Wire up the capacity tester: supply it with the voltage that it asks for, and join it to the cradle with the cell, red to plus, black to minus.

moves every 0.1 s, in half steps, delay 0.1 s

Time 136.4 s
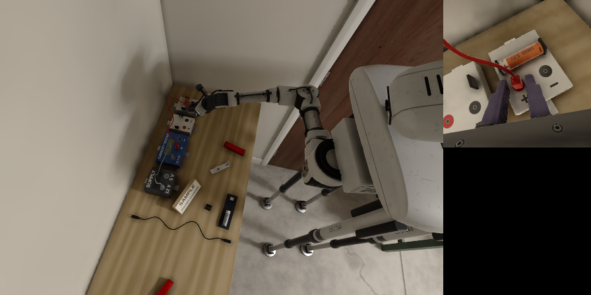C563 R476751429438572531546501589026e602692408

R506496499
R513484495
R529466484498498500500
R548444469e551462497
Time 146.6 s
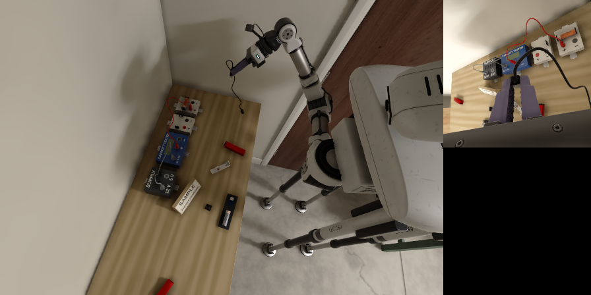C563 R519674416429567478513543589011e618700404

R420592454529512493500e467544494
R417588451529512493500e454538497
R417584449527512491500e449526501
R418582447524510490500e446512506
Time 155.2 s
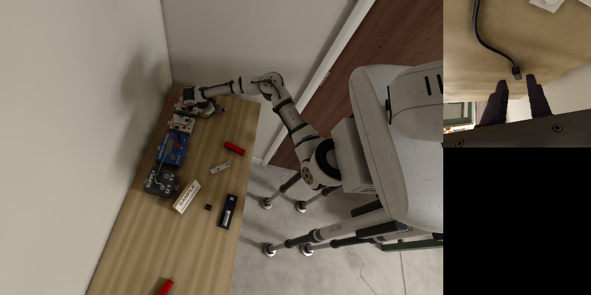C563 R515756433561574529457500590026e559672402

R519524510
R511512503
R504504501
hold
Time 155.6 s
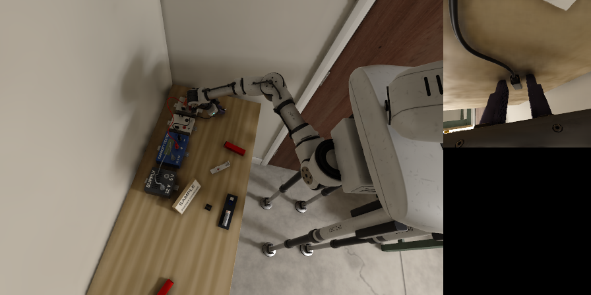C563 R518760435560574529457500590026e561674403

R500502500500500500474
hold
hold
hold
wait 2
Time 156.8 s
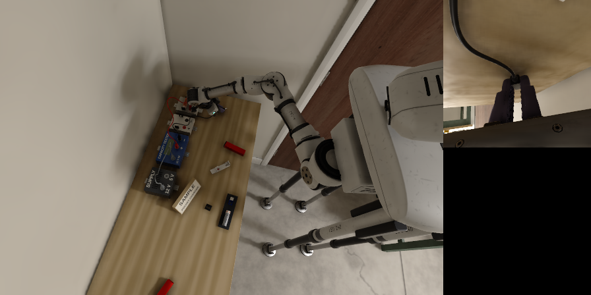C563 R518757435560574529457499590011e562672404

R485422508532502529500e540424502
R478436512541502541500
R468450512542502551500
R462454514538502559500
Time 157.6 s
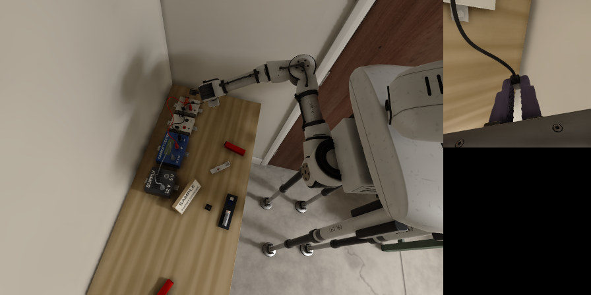C563 R506733439513579560483442579011e582651405

R444470508497502569500e571524511
R440476507489502569500e567540512
R437488506480502567500e563558513
R437500504471500565500e551572512
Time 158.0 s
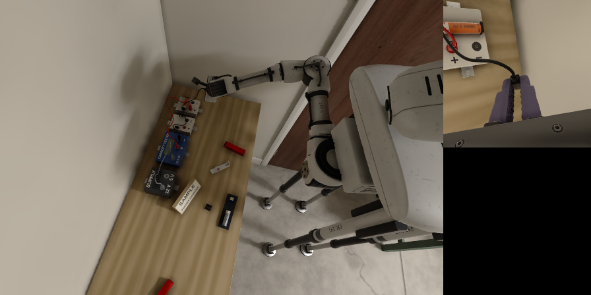C563 R495726440476577559514442580011e596655407

R439514503464498561500
R443524502459496556500
R456540499456496546500
R472554497458496538500
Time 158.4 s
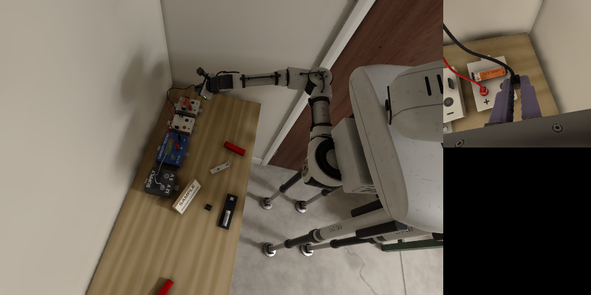C563 R482728441443572541532474591011e605671409

R487562497471496524500
R496562499e503544497
R498548499496500501500
R498530499
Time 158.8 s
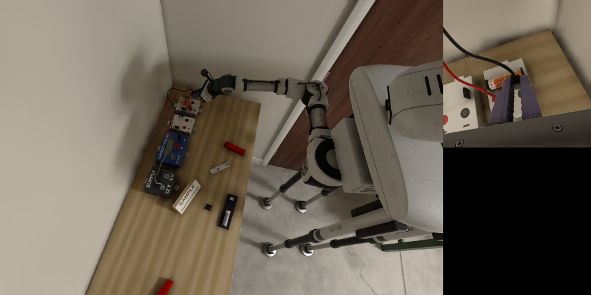C563 R479739440430567525533500595011e608686409

R500514500
hold
hold
hold
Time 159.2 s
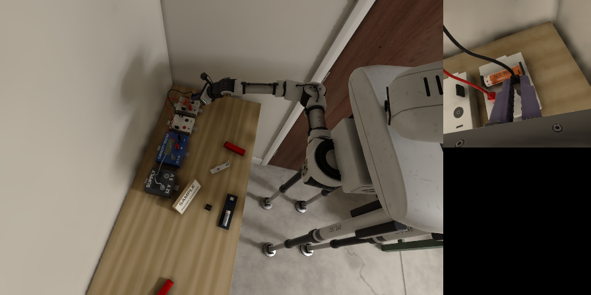C563 R478743440430567524533500594011e607688409

hold
R500506500500500502500
R500512500
R500518500499500502500
R498518500
R500518500
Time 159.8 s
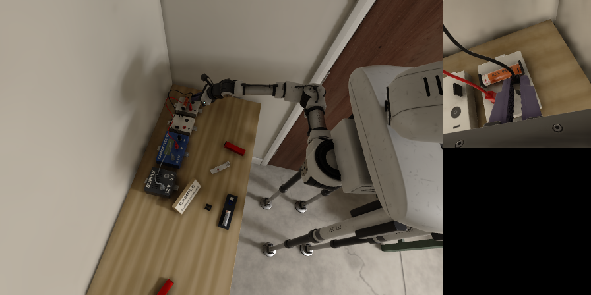C563 R478745440429566524533501594011e608690408

R500514500
R500510500
R500508500
hold
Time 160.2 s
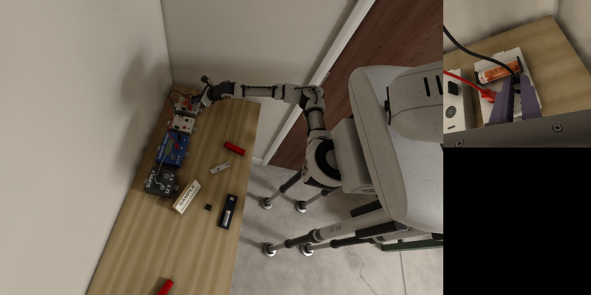C563 R478748440429566524533501594011e607692408

hold
hold
R498508500
R498514500
R496522501500500498500
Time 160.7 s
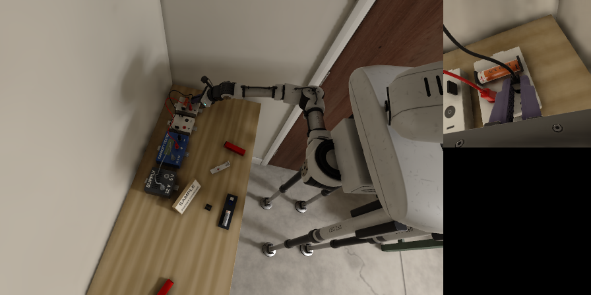C563 R478748440429566524533501594011e607692408

R496528501
R494530501499500496500
R494532501
hold
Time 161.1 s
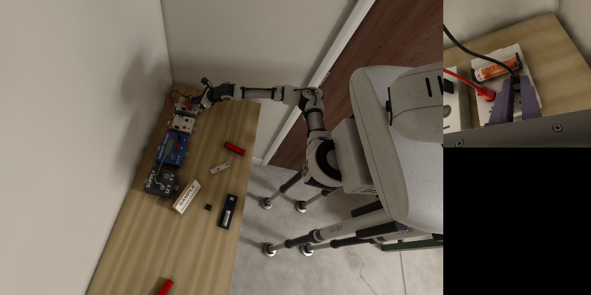C563 R478751440429566524533501594011e607694408

hold
R496518501
R498512500498500499500
R498504500e500492500
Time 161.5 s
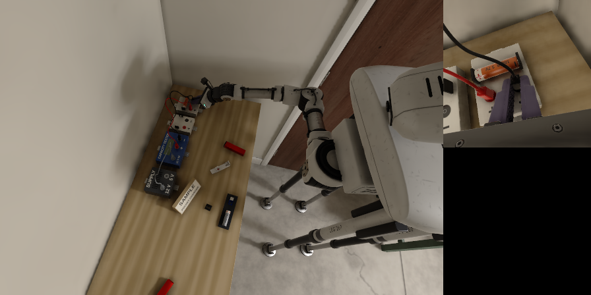C563 R478751440429566524533501594011e607694408

R500498500500500500500e500492500
Re500496500
hold
hold
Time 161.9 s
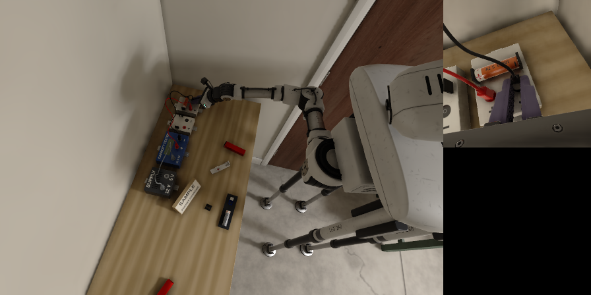C563 R478751440429566524533501594011e607693408

hold
hold
R500498500500500500515
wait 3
R502498500
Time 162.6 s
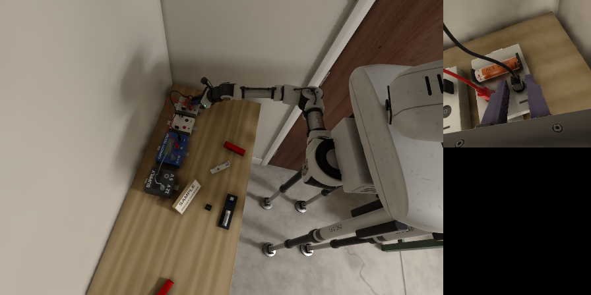C563 R478750440429566524533501595026e607693408

R509492496
R521482493
R540464486
R553452482
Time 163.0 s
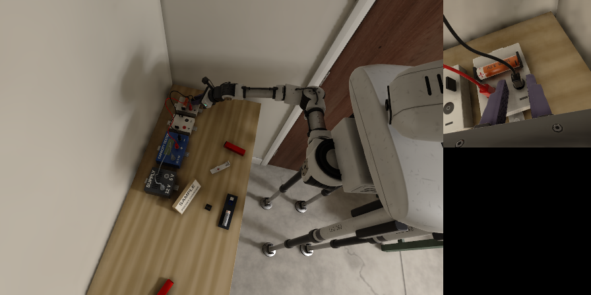C563 R480749440429566524533501595026e609692407

R540464486e547506488
R515486494e521550486
Re504580483
Re497582480
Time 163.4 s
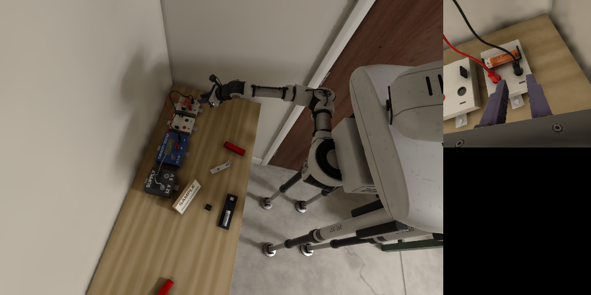C563 R488742437429566524533501594026e618694405

Re494580477
R500500500e489580474
Re484582469
Re478578469
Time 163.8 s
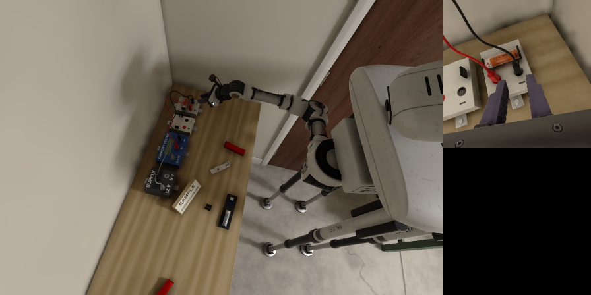C563 R488742437429566524533501595026e617711401

R498500500e475576465
Re470572464
Re468566463
R509492496500500500540e477554467
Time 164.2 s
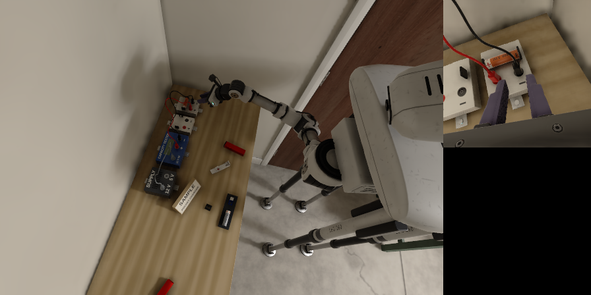C563 R488742437429566524533501595026e612726394

R540466486500500500540e510530475
R569440480500500500540e544506485
R583428477500500500540e557494490
R578432476500500500540e546500486
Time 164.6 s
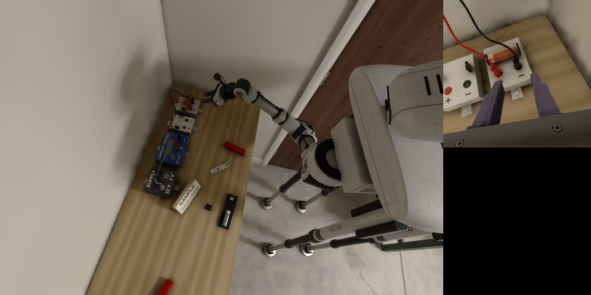C563 R495735435429566524533501595044e613733388

R569442478500500500540e536502487
R555454482498500500540e519508485
R538466488498500500536e505510488
R521480493e496510493
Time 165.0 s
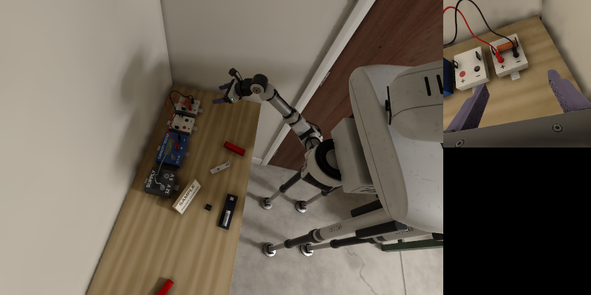C563 R510723431429566524533501594089e621734385

R507492496e497506497
hold
R500500500
hold
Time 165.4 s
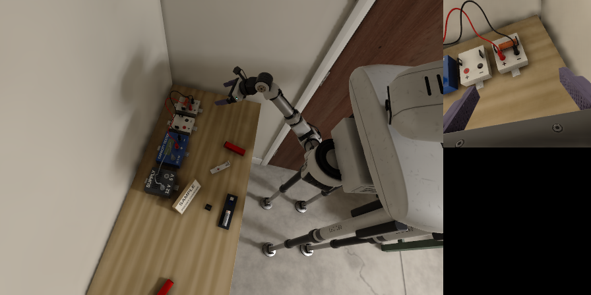C563 R512721430429566524533501594110e620735384

hold
hold
hold
hold
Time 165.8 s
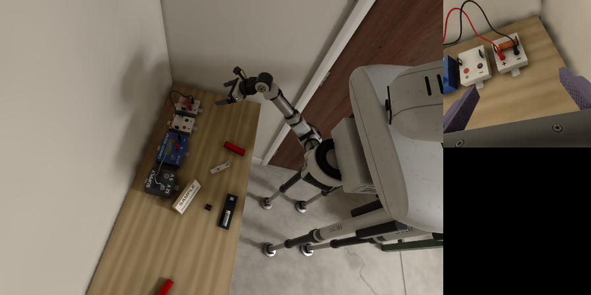C563 R512721430429566524533501594110e620735384

hold
hold
hold
hold
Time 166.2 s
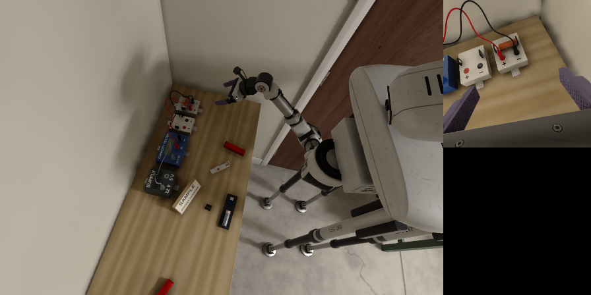C563 R512721430429566524533501594110e620735384

done
